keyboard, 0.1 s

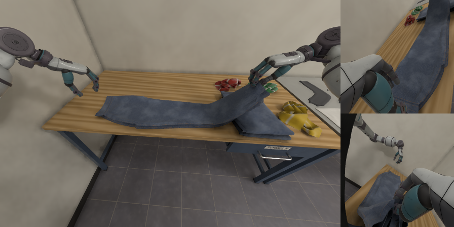R 416 283 488, -36 93 3, -93 -36 7, 0, tips 23 53 151, 31 74 153, 6 70 154. L -420 324 491, -1 100 -1, -71 -1 -71, 50, tips 22 -22 153, 30 -93 155, 5 -93 155. Base. Head 5 45. Camera 1325, 0 71 71, 100 0 0

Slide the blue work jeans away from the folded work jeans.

R> a13 r3 w1 l2 L> x1
